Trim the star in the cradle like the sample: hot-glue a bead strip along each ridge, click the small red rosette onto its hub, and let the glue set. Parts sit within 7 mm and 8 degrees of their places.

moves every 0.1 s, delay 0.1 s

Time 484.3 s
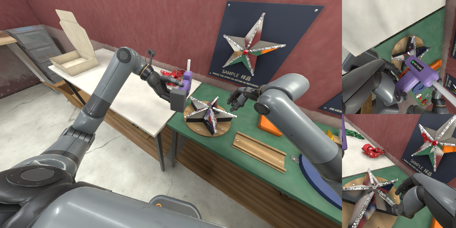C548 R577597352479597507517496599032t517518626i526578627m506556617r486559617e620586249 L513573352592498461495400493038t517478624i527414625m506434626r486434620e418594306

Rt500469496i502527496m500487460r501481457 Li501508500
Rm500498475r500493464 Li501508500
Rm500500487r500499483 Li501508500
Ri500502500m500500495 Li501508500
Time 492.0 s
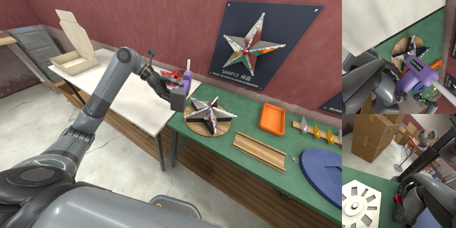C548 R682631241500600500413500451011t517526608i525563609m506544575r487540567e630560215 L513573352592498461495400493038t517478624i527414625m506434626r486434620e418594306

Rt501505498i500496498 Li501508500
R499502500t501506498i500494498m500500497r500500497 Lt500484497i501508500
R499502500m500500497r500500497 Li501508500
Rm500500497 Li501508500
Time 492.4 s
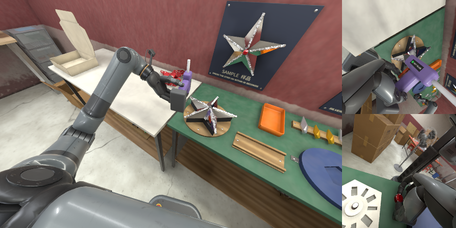C548 R682632241500600499413500451009t518528607i525562608m506544572r487540563e630561215 L513573352592498461495400493038t517478624i527414625m506434626r486434620e418594306

R500502500m500500497r500500497 Li501508500
Rm500500497r500500497 Li501508500
Rm500500497 Li501508500
Ri500494498m500500497r500501497 Li501508500
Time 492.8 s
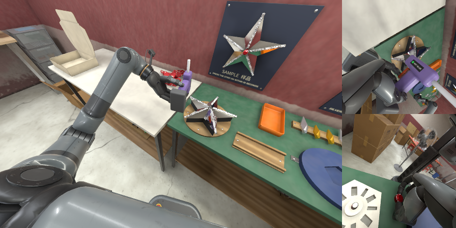C548 R682632241500600499413500451008t517528607i525562609m506544568r487540560e630561215 L513573352592498461495400493038t517478624i527414625m506434626r486434620e418594306

Li501508500
Rm500500497
hold
Rm500501498r500501499
hold
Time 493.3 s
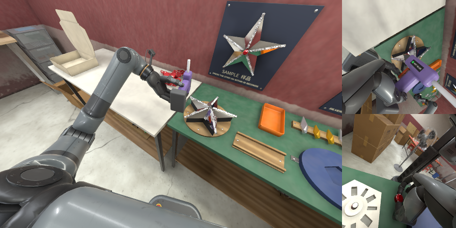C548 R682632241500600499413500451008t517528607i525562609m506544564r487541557e630561215 L513573352592498461495400493038t517478624i527414625m506434626r486434620e418594306

R500501500
R500499500
R500495500
R500485499t501502499i500495498
R500473499t501501500i500497499m500500501r500500501
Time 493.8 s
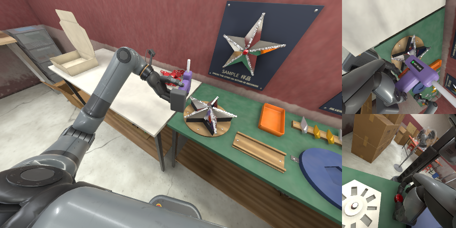C548 R682630241500600499413499451009t517528607i525563609m506545563r486542557e629559214 L513573352592498461495400493038t517478624i527414625m506434626r486434620e418594306

R500460499m500500502r500500502
R499451500t500501500m500500503
R492451507501503500500i500496498r500499502
R482456515501506500500t500502499e491442508
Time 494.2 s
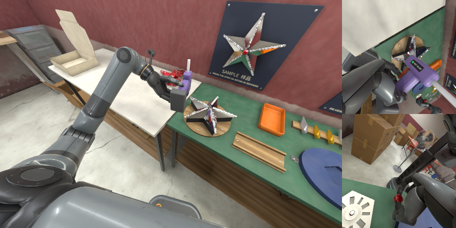C548 R682615241500600500413500450010t517528608i525563609m506545565r487542558e629550212 L513573352592498461495400493038t517478624i527414625m506434626r486434620e418594306

R471471527500508500500t501503498i500495497e486431528
R462488537500511500500t501504498m500500499r500501499e485444533
R460496539500513500500t501505498i499494497m500500498r500501498e488468516
R460499538500513501500e494486501
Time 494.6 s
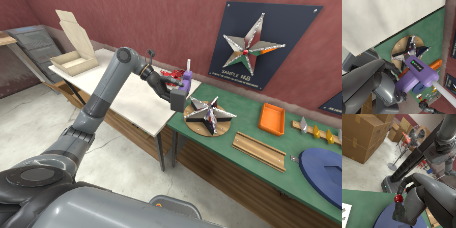C548 R671603252501600500408501461009t517528607i525562608m506545566r487542559e624525221 L513573352592498461495400493038t517478624i527414625m506434626r486434620e418594306

R461500537501513501500m500500498e497493496
R461500537501513501500r500500499e497495495
R460499538501513501500e499498496
R459499539501513501500
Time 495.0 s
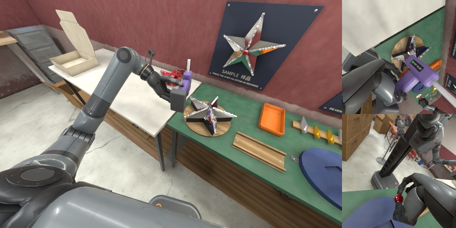C548 R654603268501600500402500479009t517528607i525562608m506545564r487542557e622520221 L513573352592498461495400493038t517478624i527414625m506434626r486434620e418594306

R460500539501513501500e502505496
R461500538501513500500e505510495
R460500538501513500500e506512496
R460500538501513500500e509520496
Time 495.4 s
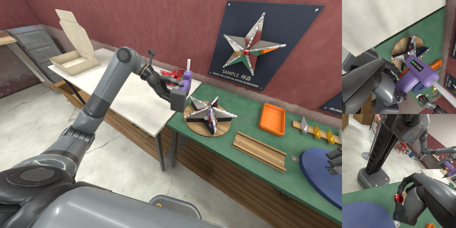C548 R635603287501600500400501500009t517528607i525562608m506545563r486542557e623523219 L513573352592498461495400493038t517478624i527414625m506434626r486434620e418594306

R460500539501513501500e514537494 Lt502484496i500508500
R460500540501512501500e516550496
R462500538501513500500e513549502
R460499540501513500500e509540512
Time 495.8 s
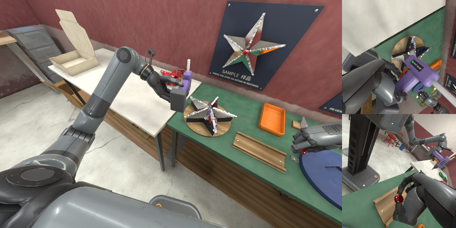C548 R620603301500600499401500516009t517528607i525562608m506545563r486542557e628536217 L513573352592498461495400493038t517478624i527414625m506434626r486434620e418594306

R460500539501513500500
R459500539501512500500
R459500539501512500500
R460500539501513500500
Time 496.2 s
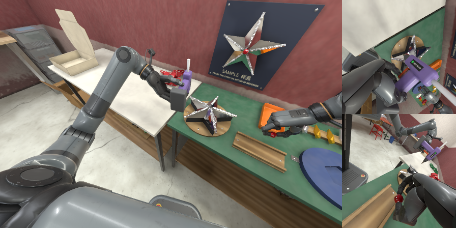C548 R603602317500600500406500534009t517528607i525562608m506545563r486542557e631551225 L513573352592498461495400493038t517478624i527414625m506434626r486434620e418594306

R460500539501513500500
R460500538501513500500
R460500538501513500500
R460500538501513500500
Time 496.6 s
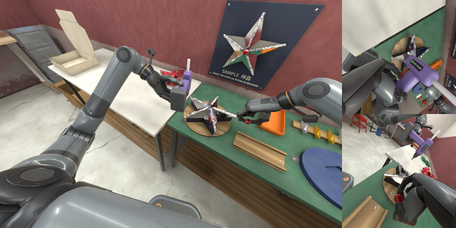C548 R586602334500600500414500551009t517528607i525562608m506545563r486542557e630561239 L513573352592498461495400493038t517478624i527414625m506434626r486434620e418594306

R460501539501513500500
R461501538501513500500
R462501537501512500500
R464501535501511499500
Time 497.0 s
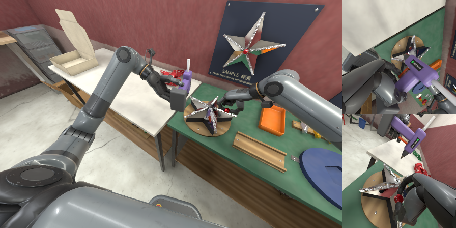C548 R569602350500600500425500566009t517528607i525562608m506545563r486542557e625568256 L513573352592498461495400493038t517478624i527414625m506434626r486434620e418594306

R472503527501509499500
R481506518501506500500
R492506509501503500500
R498503502
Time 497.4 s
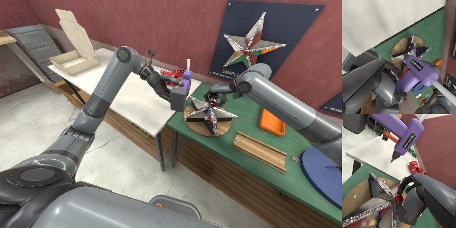C548 R556603363500600500435500576009t517528607i525562608m506545563r486542557e617572269 L513573352592498461495400493038t517478624i527414625m506434626r486434620e419594306

Lt500484497i500508500
hold
hold
hold
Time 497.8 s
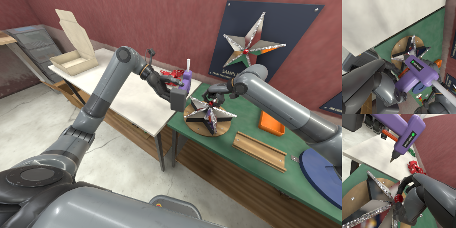C548 R556604363500600500435500576009t517528607i525562608m506545563r486542557e617572270 L513573352592498461495400493038t517478624i527414625m506434626r486434620e418594306

R501501500
R501503501500501500500t502505498
R501504501
R501505501
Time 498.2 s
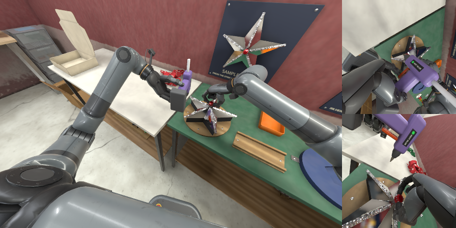C548 R556605363500600501435500576009t517528607i525562608m506545563r486542557e617572269 L513573352592498461495400493038t517478624i527414625m506434626r486434620e418594306

R501506501
R501505501
R500504500e500498500
R500505500
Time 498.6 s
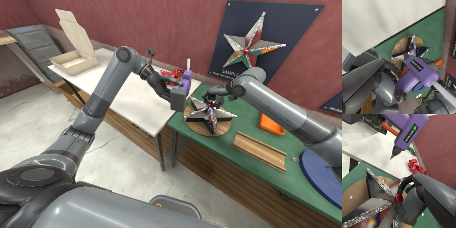C548 R557607364500600500436500576009t517528607i525562608m506545563r486542557e616573269 L513573352592498461495400493038t517478624i527414625m506434626r486434620e418594306

R500505500
R500506499
R500500500
R500499499
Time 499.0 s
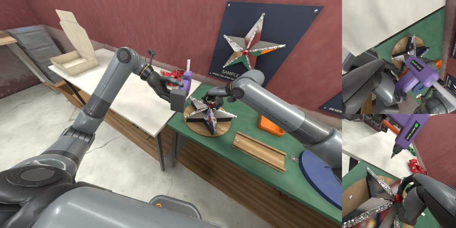C548 R556609364500600501436499576008t517528607i525562607m506545563r486542557e617573269 L513573352592498461495400493038t517478624i527414625m506434626r486434620e418594306

hold
hold
hold
hold
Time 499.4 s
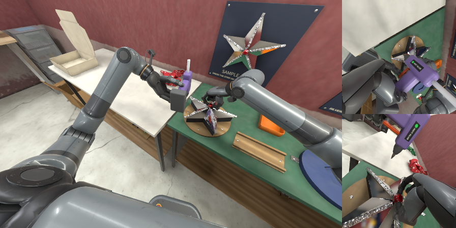C548 R556608364500600501436500576008t517528607i525562608m506545563r486542557e617573269 L513573352592498461495400493038t517478624i527414625m506434626r486434620e418594306

Rt502503499i500495499
Rt501501500i500499500
Rt500499500i500501500
Rt499498500i500502500
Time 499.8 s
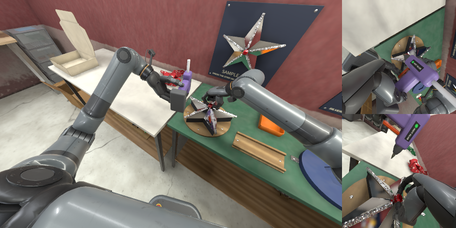C548 R556608364500600501435500576009t517528608i525562609m506545563r486542557e617573269 L513573352592498461495400493038t517478624i527414625m506434626r486434620e418594306

Ri500502500
Rt500497500i500502500
Rt500495500i500506500m500499502r500499502
Ri501507501m500500506r500499505
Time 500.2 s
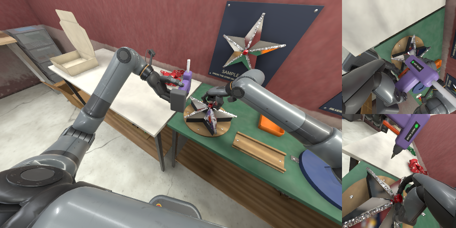C548 R556608364500600501435500576013t517525608i526564608m506545563r486542557e617573269 L513573352592498461495400493038t517478624i527414625m506434626r486434620e418594306

Rt501498500i501507501m500500506r500499505
Rm500500506r500499506
R500498500m500500505r500499505
R500488500500500501500t500501500m500499505r500499504
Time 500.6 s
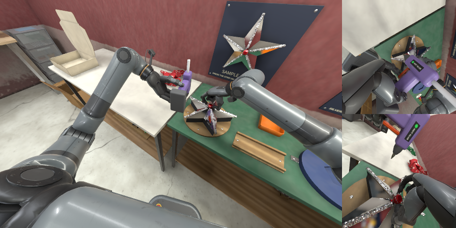C548 R556608364500600501435500576019t517522608i526571609m506544570r487541563e617573269 L513573352592498461495400493038t517478624i527414625m506434626r486434620e418594306

R501479499502500503500i500499500r500500503
R502481498508500507500m500500502
R504490497512500510500i500498500
R505494497513500511500
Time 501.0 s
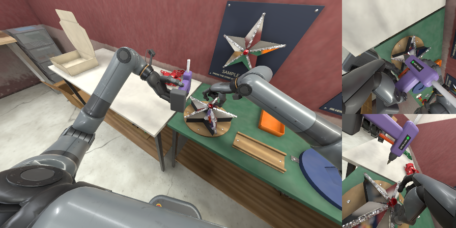C548 R557601364491599510436486576018t517523608i526571609m506544575r487540567e620573264 L513573352592498461495400493038t517478624i527414625m506434626r486434620e419594306

R505495497513500511500
R503496498510500509500
R502498499507500506500
hold
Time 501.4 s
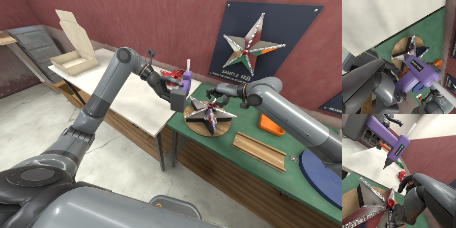C548 R558599364480595524439468572017t517523608i526570609m506544575r487540567e622577257 L513573352592498461495400493038t517478624i527414625m506434626r486434620e418594306

R500500499501500501500
hold
hold
Ri500501501
Rt514507503i501512506m500500508r500499502
